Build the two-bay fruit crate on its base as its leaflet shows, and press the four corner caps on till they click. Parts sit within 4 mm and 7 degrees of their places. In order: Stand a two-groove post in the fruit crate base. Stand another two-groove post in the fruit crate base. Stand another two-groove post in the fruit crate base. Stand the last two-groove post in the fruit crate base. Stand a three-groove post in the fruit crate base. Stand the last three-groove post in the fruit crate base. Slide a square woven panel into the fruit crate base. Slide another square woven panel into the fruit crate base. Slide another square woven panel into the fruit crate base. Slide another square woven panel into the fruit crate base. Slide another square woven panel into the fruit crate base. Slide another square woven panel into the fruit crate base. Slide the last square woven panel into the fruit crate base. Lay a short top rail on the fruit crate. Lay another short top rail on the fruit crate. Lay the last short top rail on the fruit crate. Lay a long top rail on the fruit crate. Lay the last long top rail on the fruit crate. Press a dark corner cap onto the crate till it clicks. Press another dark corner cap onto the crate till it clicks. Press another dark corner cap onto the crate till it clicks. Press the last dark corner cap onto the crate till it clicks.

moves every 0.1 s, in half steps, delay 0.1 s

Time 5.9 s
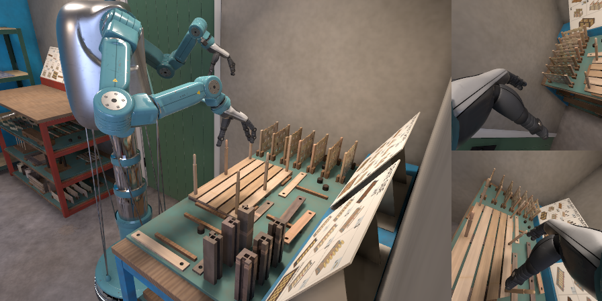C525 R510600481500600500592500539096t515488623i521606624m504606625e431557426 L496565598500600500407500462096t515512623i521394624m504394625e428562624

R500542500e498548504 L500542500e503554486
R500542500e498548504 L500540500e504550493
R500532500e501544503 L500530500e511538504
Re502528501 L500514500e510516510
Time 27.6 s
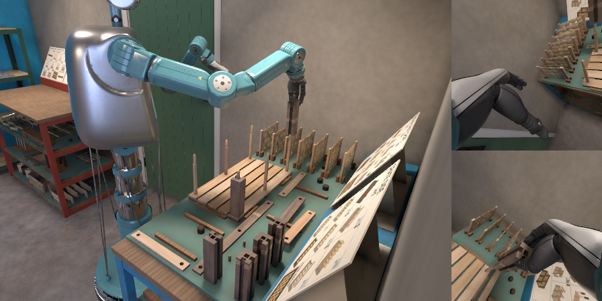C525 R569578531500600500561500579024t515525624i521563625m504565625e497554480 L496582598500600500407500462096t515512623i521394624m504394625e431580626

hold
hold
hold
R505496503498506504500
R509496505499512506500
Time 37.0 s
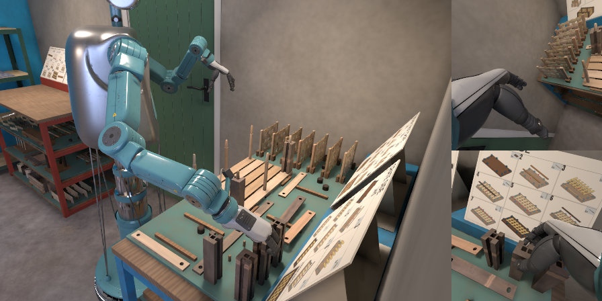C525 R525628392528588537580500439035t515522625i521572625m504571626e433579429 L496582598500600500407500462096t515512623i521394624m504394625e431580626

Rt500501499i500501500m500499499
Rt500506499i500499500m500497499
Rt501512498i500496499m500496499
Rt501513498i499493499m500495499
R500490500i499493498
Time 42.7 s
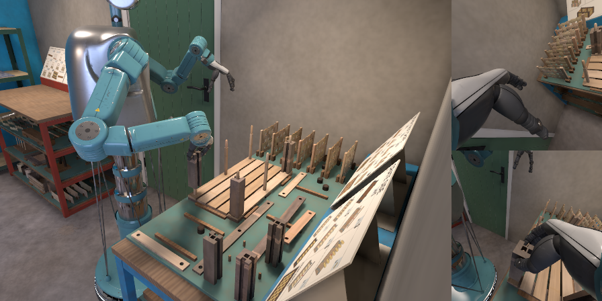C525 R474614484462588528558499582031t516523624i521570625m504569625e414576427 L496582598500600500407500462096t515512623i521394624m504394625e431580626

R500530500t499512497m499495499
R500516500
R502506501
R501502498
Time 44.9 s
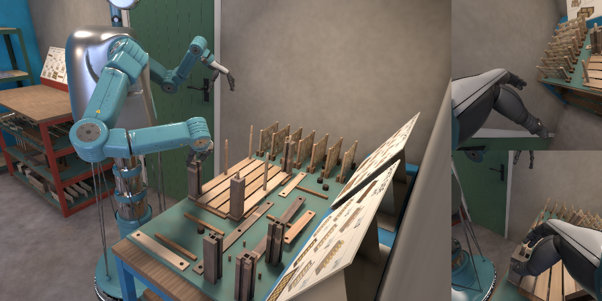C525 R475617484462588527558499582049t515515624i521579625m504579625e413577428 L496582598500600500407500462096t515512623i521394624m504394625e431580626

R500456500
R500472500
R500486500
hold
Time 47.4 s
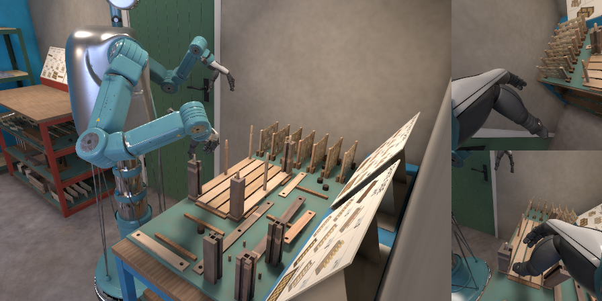C525 R480604469467589531569501572050t515515624i521579625m504580625e414585435 L496582598500600500407500462096t515512623i521394624m504394625e431580626

R528508415494540499500
R530508416494538499500
R529508418491538500500
R529506418491540500500
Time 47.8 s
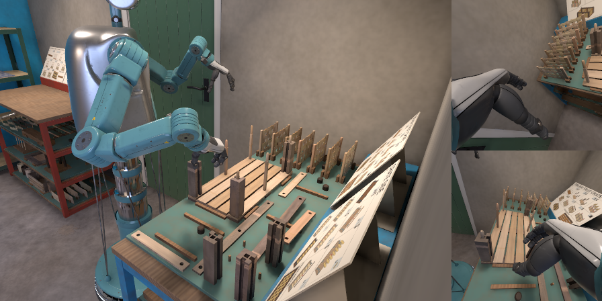C525 R486605452477590536587503550050t515515624i521579625m504580625e412584434 L496582598500600500407500462096t515512623i521394624m504394625e431580626

R527508417492540498500
R530508416494540499500
R530508416494540499500
R529506418492540498500
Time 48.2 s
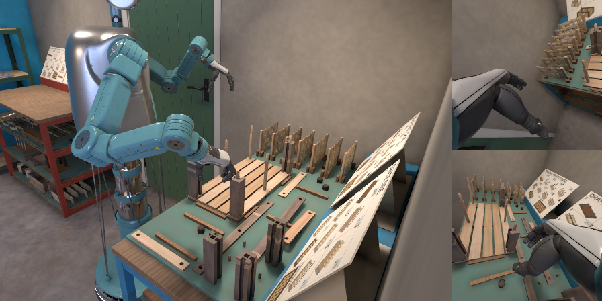C525 R493607432489592537598504519050t515515624i521579625m504580625e412583433 L496582598500600500407500462096t515512623i521394624m504394625e431580626

R529506418492540498500
R529506418491540500500
R531508419493538501500
R531508419494538499500
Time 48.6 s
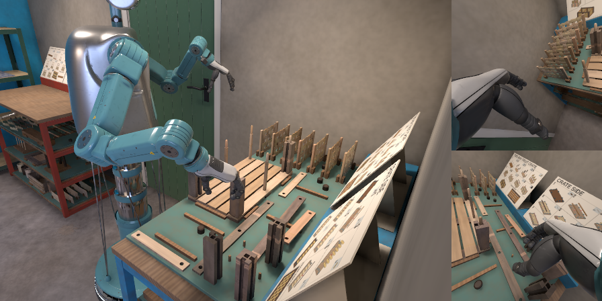C525 R498608417498594534600504494050t515515624i521579625m504580625e415582432 L496582598500600500407500462096t515512623i521394624m504394625e431580626

R531506419492540498500
R529508418492540498500
R531508419492540498500
R530512421491540500500
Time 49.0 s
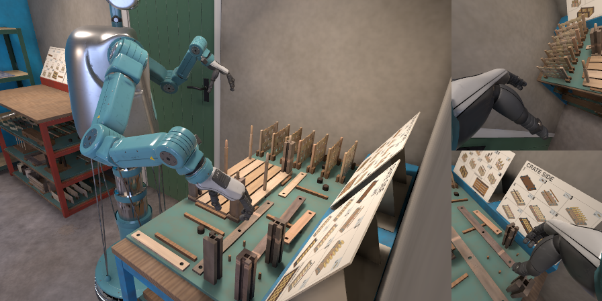C525 R505610397509595529593502464050t515515624i521579625m504580625e420581430 L496582598500600500407500462096t515512623i521394624m504394625e431580626

R530514421491538500500
R528520428494530499500
R525526438496522500500
R519528458
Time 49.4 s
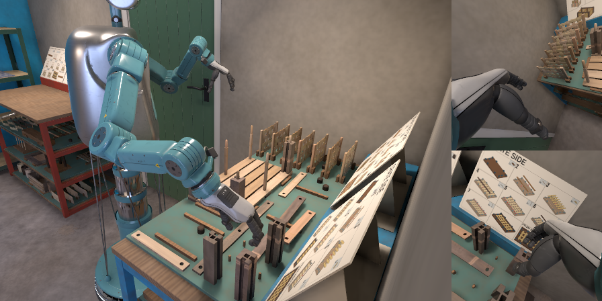C525 R511613381515596522582501442050t515515624i521579625m504580625e427579428 L496582598500600500407500462096t515512623i521394624m504394625e431580626

R511528476498504499500
R505518491498502499500
hold
hold
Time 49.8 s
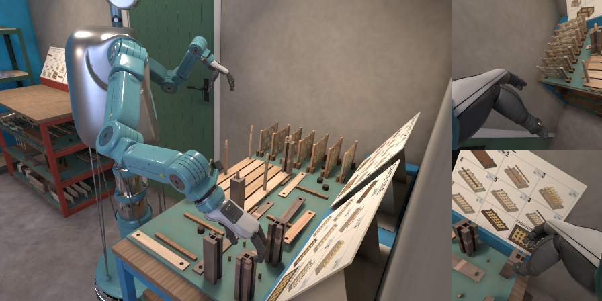C525 R513617377516596521579500439050t515515624i521579625m504580625e432577428 L496582598500600500407500462096t515512623i521394624m504394625e431580626

hold
hold
R500512500
R502526501499498502500
R502534501
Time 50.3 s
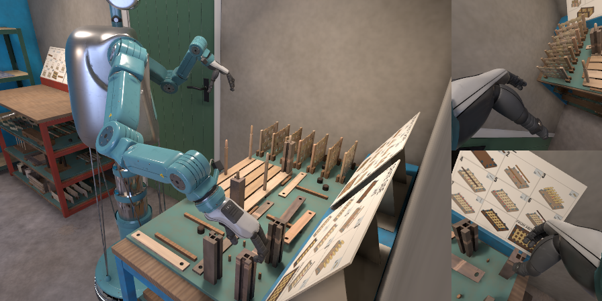C525 R513618377516597521579500439050t515515624i521579625m504580625e432578428 L496582598500600500407500462096t515512623i521394624m504394625e431580626

R503534499t500502500i500497500m500497500
R502532501t500504500i500498500m500499500
R500526500t500502500m500498500
R500520500t500503500i500498500
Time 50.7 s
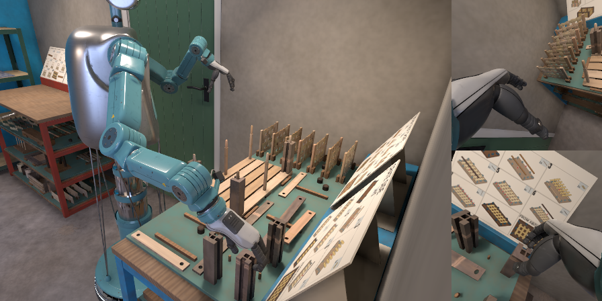C525 R514625377515597520580500440046t515516624i521578625m504578625e433579429 L496582598500600500407500462096t515512623i521394624m504394625e431580626

R500512500t500499500i500499500
Rt500499500
hold
Rt500502500i500497500m500497500
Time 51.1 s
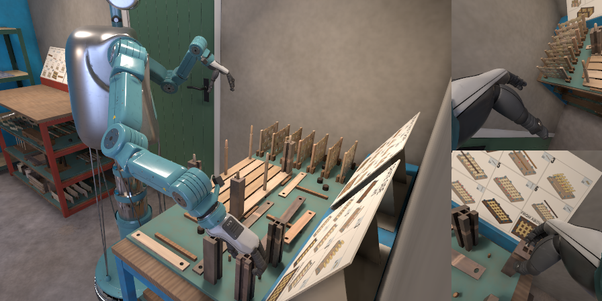C525 R514628377515597520580500440044t515517624i521576625m504577625e434580430 L496582598500600500407500462096t515512623i521394624m504394625e431580626

Rt500505500i500495500m500495500
Ri500495500m500495500
Rt500504500i500495500m500495500
Rt500504500i500495500m500495500
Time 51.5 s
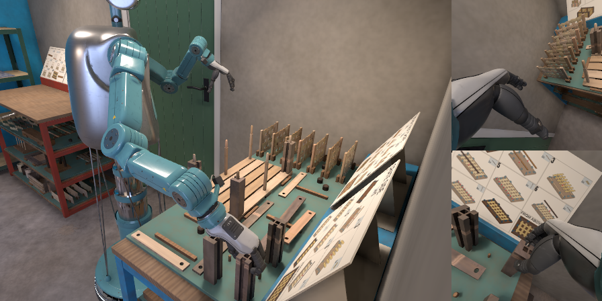C525 R513628377515597520580500440036t516521624i521572625m504572625e434580430 L496582598500600500407500462096t515512623i521394624m504394625e431580626

Ri500495500m500495500
Rt500501500i500499500m500499500
Rt500506499i500497499m500499499
Rt500511498i499495499m500498499
Rt501512497i499493498m500497498
R500498500t501513497i499492498m500495498
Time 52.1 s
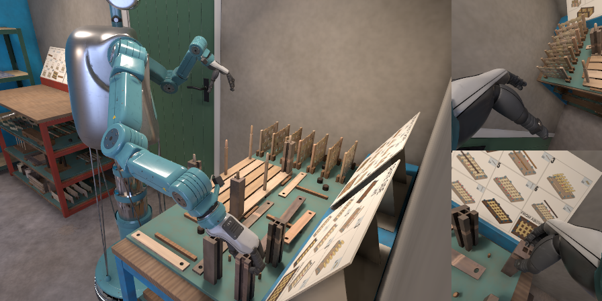C525 R513628377515597520580500440032t515522624i521569626m504570625e434580430 L496582598500600500407500462096t515512623i521394624m504394625e431580626

R500480500i500491498
R500456500t501512498m500495499
R502430501
R500412500
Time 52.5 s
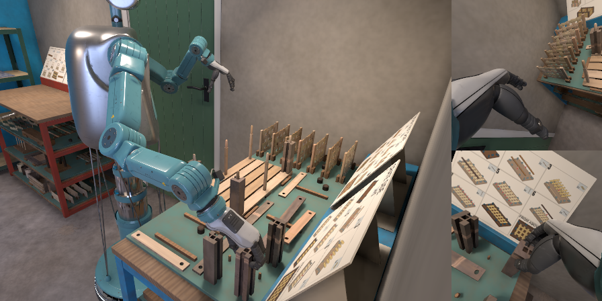C525 R513622377515597520580500440031t515523624i521569625m504569625e433579429 L496582598500600500407500462096t515512623i521394624m504394625e431580626

R501398503
R502392508
R507394524
R514402542
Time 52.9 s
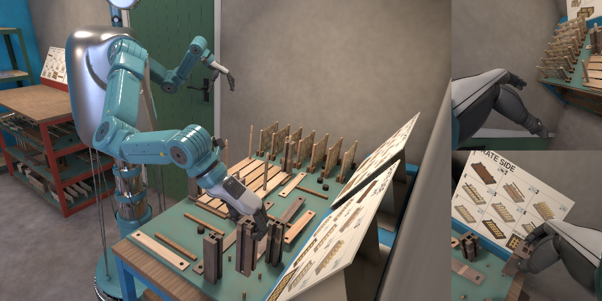C525 R514601378515597520580500440031t515522624i521568625m504569625e431574425 L496582598500600500407500462096t515512623i521394624m504394625e431580626

R519420565
R525438584
R529462598
R529478605e503504504
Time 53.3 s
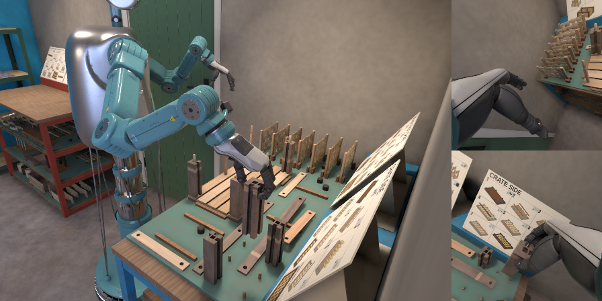C525 R518586392515597520580500440031t515522624i521568625m504569625e432571424 L496582598500600500407500462096t515512623i521394624m504394625e431580626

R530488608
R530490608
R530492608
R530492608
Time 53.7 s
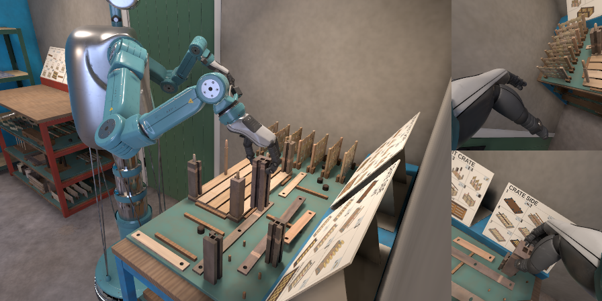C525 R525583415515597520580500440031t515522624i521568625m504569625e433572424 L496582598500600500407500462096t515512623i521394624m504394625e431580626

R530492608
R531490606
R530490608e544470494
R530490608e549460493
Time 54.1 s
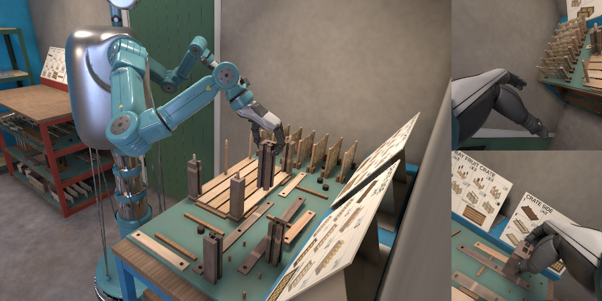C525 R531582437515597520580500440031t515522624i521568625m504569625e440570425 L496582598500600500407500462096t515512623i521394624m504394625e431580626

R527492610e556452494
R523492608e561444497
R515492597e556440498
R510492585e550434500
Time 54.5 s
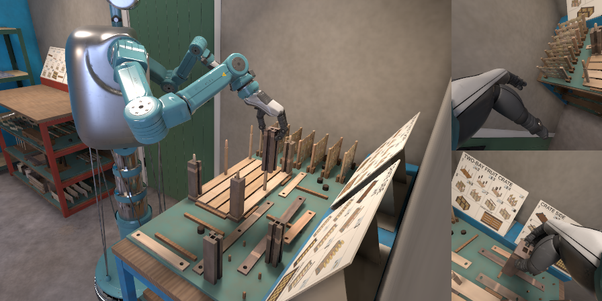C525 R537580459515597519580500440031t515522624i521568625m504569625e452560423 L496582598500600500407500462096t515512623i521394624m504394625e431580626

R506492576e547438505
R502494567e544480519
R500494566e544530536
R501496569e548546546
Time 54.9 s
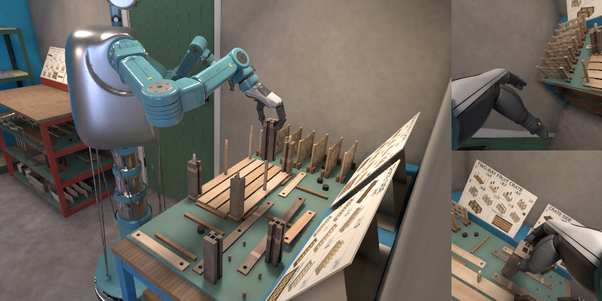C525 R538579474515597520580500439031t515522624i521568625m504569625e462550425 L496582598500600500407500462096t515512623i521394624m504394625e431580626

R499494581e556548560
R493492596e563550577
R490492611e567542591
R488490614e566516588
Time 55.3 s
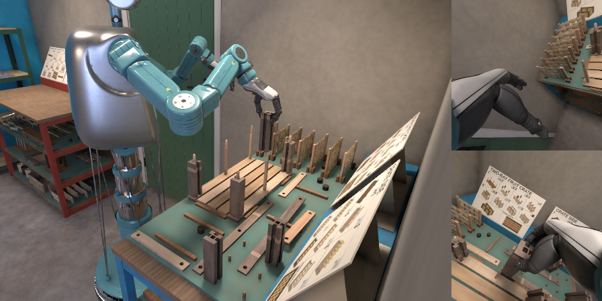C525 R537578492515597520580500440031t515522624i521568625m504569625e474560437 L496582598500600500407500462096t515512623i521394624m504394625e431580626

R489490612e562490582
R489492612e561464572
R490492611e559444571
R488492610e554436573
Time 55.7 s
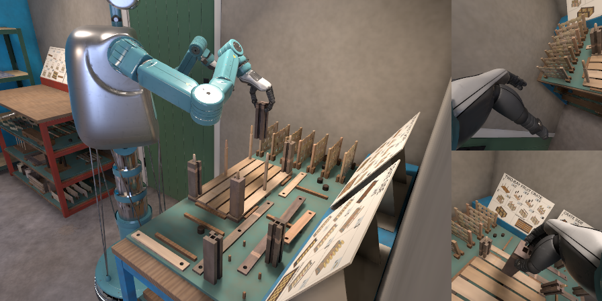C525 R535576516516597520580500440031t515522624i521568625m504569625e487559455 L496582598500600500407500462096t515512623i521394624m504394625e431580626

R488490610e546442582
R490492611e537450591
R489494608e528454595
R488498605e520448588
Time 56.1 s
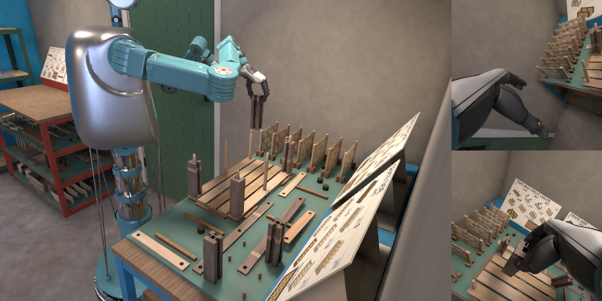C525 R533575539515597520580500439031t515522624i521568625m504569625e498547472 L496582598500600500407500462096t515512623i521394624m504394625e431580626

R489504592e512450577
R493510576e506458565
R495518552e501476548
R496524532e500482530
